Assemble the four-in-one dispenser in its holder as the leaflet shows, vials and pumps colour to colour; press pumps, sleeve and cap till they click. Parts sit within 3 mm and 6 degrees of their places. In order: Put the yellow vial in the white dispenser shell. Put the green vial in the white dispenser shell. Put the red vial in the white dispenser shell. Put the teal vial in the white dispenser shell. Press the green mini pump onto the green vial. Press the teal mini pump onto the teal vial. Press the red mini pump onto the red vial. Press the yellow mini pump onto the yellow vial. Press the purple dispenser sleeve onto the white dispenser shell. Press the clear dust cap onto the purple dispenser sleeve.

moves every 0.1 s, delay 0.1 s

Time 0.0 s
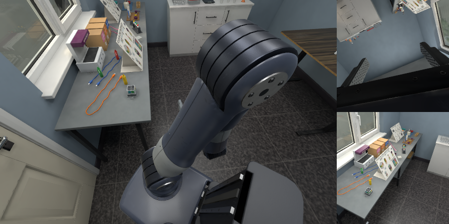C554 R529620358480510597403484482110e528531296 E441554

hold
B500499501
B500495502
B501490504
R500500501 B502484506
B502480508
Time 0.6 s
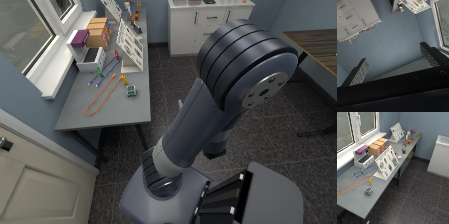C554 R529620358480510597403484481110e528531296 E441554

B502475509
R500500501 B503470511
B503466514
B504462516
B505457517
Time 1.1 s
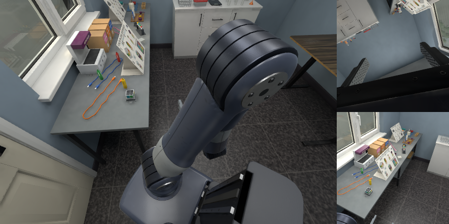C554 R529620358480510597403484482110e527531294 E441554

B505452518
B505448520
B506445522
B506443523
B506438524
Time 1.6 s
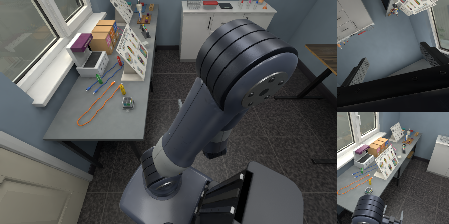C554 R529620358480510597403484481110e526531293 E441554

B507435525
B508434526
B508431527
B508429528
B508429528
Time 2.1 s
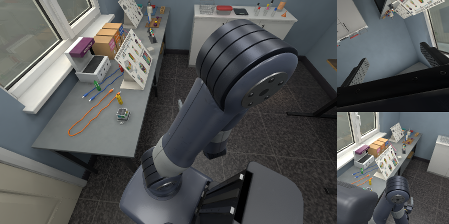C554 R529620358480510597403484482110e526531292 E441554

B508426529
B508426529
B508425530
B509427529
B509425529
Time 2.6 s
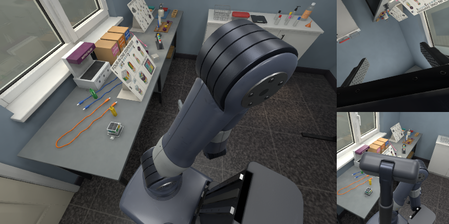C554 R529620358480510597403484481110e526531292 E441554

B508427529
B508426529
B508428528
B508430528
B508432527
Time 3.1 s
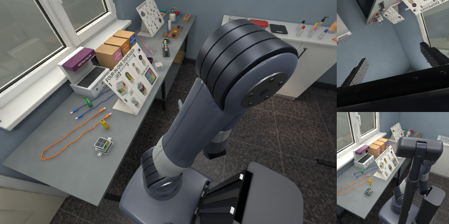C554 R529620358480510597403484481110e526531292 E441554

B507434526
B507436525
B507439524
B506444522
B505446521
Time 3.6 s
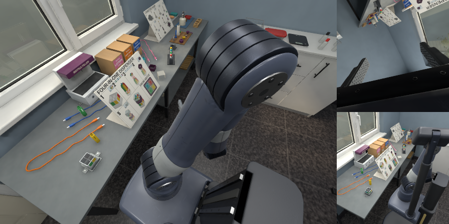C554 R529620358480510597403484481110e526531293 E441554

B505450520
B505454518
B504458516
B504462515
B504467513
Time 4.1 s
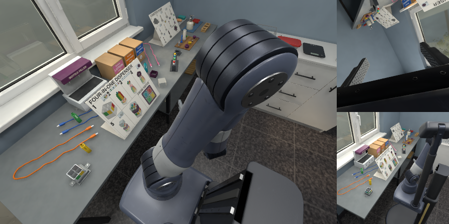C554 R529620358480510597403484481110e527531294 E441554

B503472511
B502476510
B501481508
B501487505
B501492503
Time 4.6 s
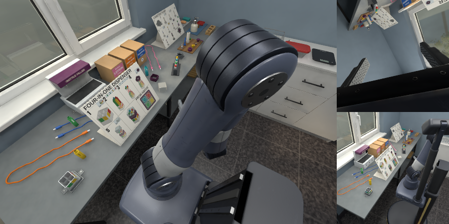C554 R529620358480510597403484481110e527531295 E441554

hold
hold
hold
E506499
E527497
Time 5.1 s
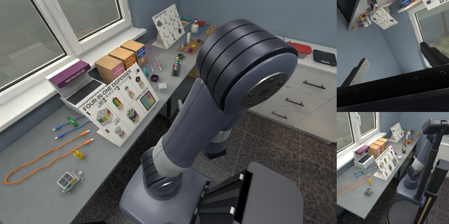C554 R529620358480510597403484482110e528531296 E441554

E559494
E592491
E618489
E631488
E631488
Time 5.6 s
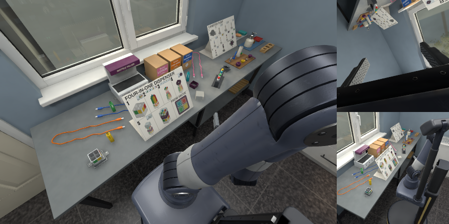C551 R575621338520510597404484521110e549532281 E465552

E614489
E585491
E549495
hold
hold
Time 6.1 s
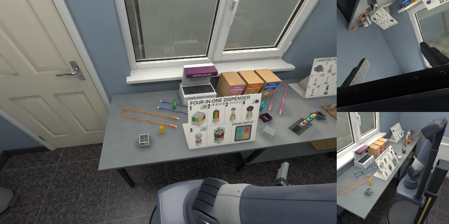C549 R615621290565510576426484565110e565532253 E493549

hold
hold
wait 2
R492503508494496497460
R483506517488492493460
R477508525484487490460
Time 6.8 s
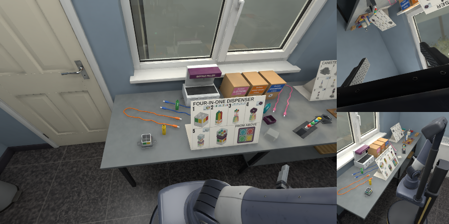C549 R613622291563512577424491564105e565532253 E494549

R474510532481483488460
R475511537480479486460
R478510537481478485460
R480510537483478484460
R480509538484478483466
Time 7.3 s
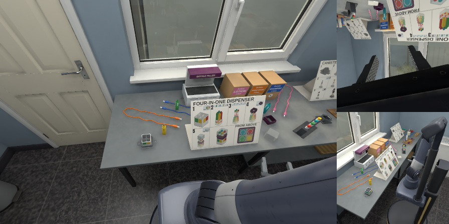C549 R601628308539528588410530531060e560529262 E494549

R479509537485477482500
R478509535486476482500
R478510534487476482500
R477510533488477481500
R475510532490476481500
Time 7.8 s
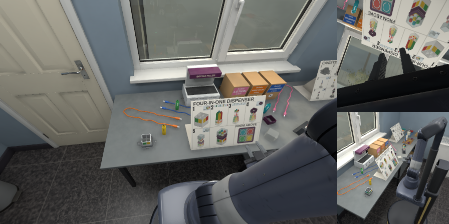C549 R589633327512543590423561481030e555528271 E494549

R475509531491475481500
R474510530491475480500
R472510529492475480500
R471510527494475481500
R471509524495475481500
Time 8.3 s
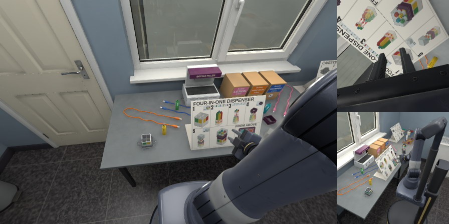C549 R574639343490557581468576443030e551528277 E494549

R469510523495474481500
R468510522496474481500
R467510520497474481500
R466510517498474482500
R465510515498473482500
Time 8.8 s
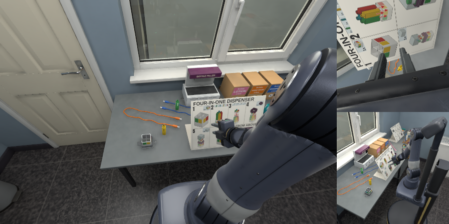C549 R557644354476569568526572436030e549528283 E494549

R465510513499473482500
R465510511499473483500
R464510509499472484500
R464509507500472484500
R463509504501472484500
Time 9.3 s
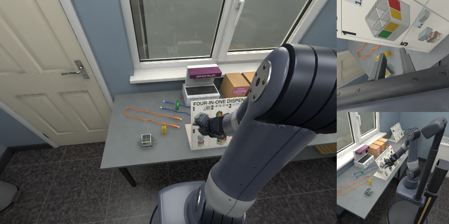C549 R537650360469580552575554462030e545529290 E494549

R463509503501472484500
R463509502501471485500
R463509503501471485500
R464509505501472486500
R464508511502471485500
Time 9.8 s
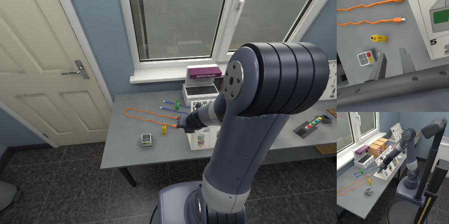C549 R517655362470588537596528510030e538530297 E494549

R466508515502472485500
R469507520501473486500
R474506522501476487500
R483504518501483490500
R490502513500489494500
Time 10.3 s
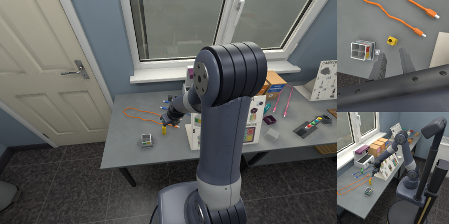C549 R501659372479594527583503556030e528535307 E494549

R496501507500494497500
hold
hold
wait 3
R501499499
hold
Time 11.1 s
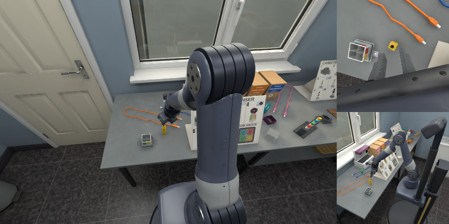C549 R499660374480595525579500562030e526537311 E494549

R501499499
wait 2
R499513501
R496525503500501500500
R495529504
R496524504
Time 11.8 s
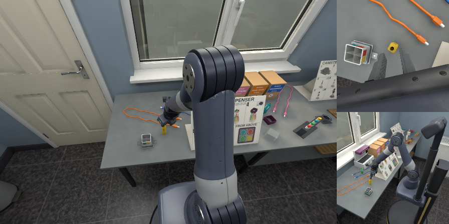C549 R498668375481595525579500561030e523541317 E494549

R498517503
R499509502
R499504501
hold
hold
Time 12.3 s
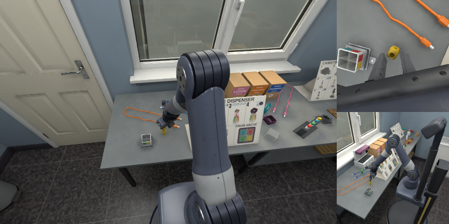C549 R496674377481595525579500561030e521545322 E494549

R501499499500500500470
hold
hold
hold
hold
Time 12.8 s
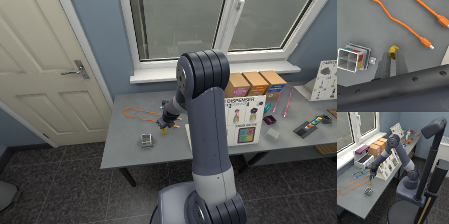C549 R497674377481595525579500561013e521545322 E494549

hold
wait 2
R501484499
R500467499
R499452496500499500500
R495445492500497500500
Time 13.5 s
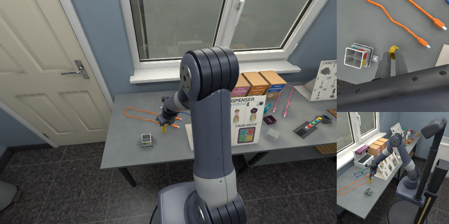C549 R496665376481595525579500561012e523541317 E494549

R485448480500494500500
R475460468500490500500
R469480462500488500500
R468495460499487500500
R474502468499489500500
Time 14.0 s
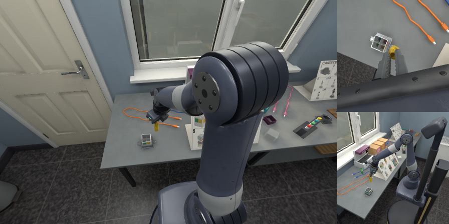C549 R485645362477595522569499573012e526531295 E494549

R483502479500493501500
R492501490500496501500
hold
hold
hold
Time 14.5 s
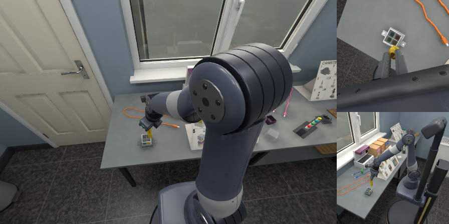C549 R479645355475595520561500579012e525530292 E494549

R492506505
R485514509500500499500
R488522507
R496526502
R500523500
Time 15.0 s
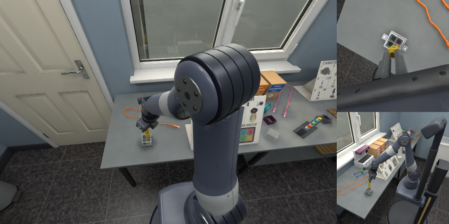C549 R474652357476595520561499579012e520533298 E494549

R501516500
R501513500
R502513499
R501513499
R501516499
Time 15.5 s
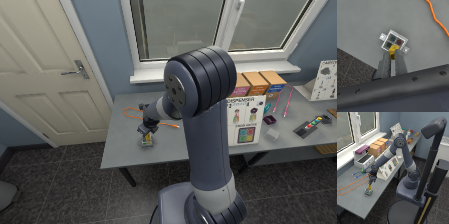C549 R474661357476595520561499579012e516536305 E494549

R500524500
R500533501
R499501503500500500500
R497501504
hold
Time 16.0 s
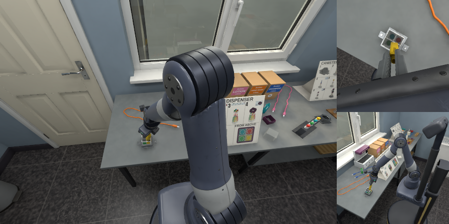C548 R475662357477595520562498579012e515537306 E494549

hold
hold
hold
R501502500
R501501500
R501500500
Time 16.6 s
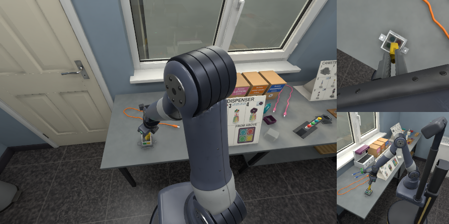C549 R474661358476595521561498579012e516536304 E494549

R501499499
R501497499
R501495499
R500494500498503499500
R500496501496506498500
R499498502494510496500
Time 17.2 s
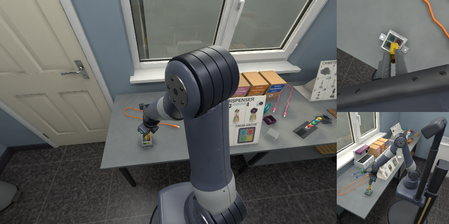C549 R474659357477595520563499578012e516536303 E494549

R498498502492516493500
R498499502490519492500
R499500503489519492500
R500501503490515494500
R500501502493511496500
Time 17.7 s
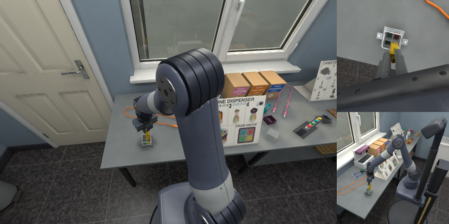C549 R473659359493599509582501557012e512539307 E494549

R501500501497507498500
R501500500
R501500499500500500500
hold
hold
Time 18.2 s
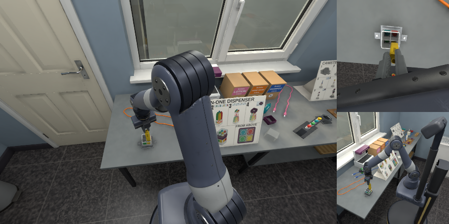C549 R473659359498600503588500548012e510541309 E494549

R501501499
R501503499
R500505499
R500505499501499500500
R501505499
R501505499
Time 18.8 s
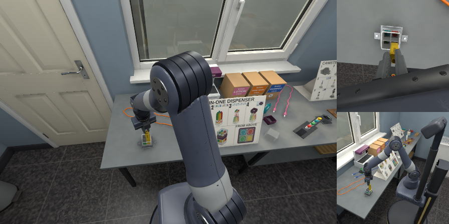C549 R473661359498600504587500549012e509541310 E494549

R501505500
R501505500
R501505500
R501505499
R501505499
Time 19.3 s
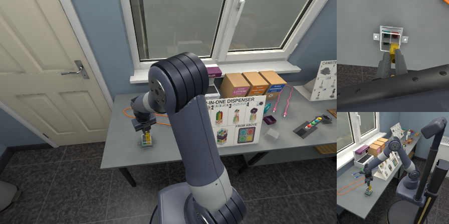C549 R473665359498600504587500549012e508543311 E494549

R501504500
R501505500
R500505500
R501505499
R501505499
